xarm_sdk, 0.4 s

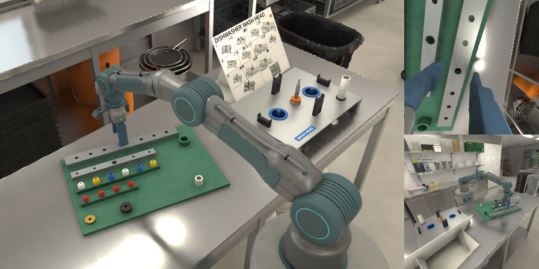R 774 307 81, 18 -1 -98, 98 1 18, 56. Base. Camera -410 522 1041, 69 -32 -64, -42 -91 1
arm.set_servo_cartesian([774.4, 306.8, 80.5, 169.4, 0.4, 90.3])
arm.set_gripper_position(533)
base.move(0.0, 0.0, 0.0)

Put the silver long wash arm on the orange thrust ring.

arm.set_servo_cartesian([774.6, 304.5, 67.7, 169.3, 0.3, 90.4])
base.move(0.0, -0.1, 0.0)
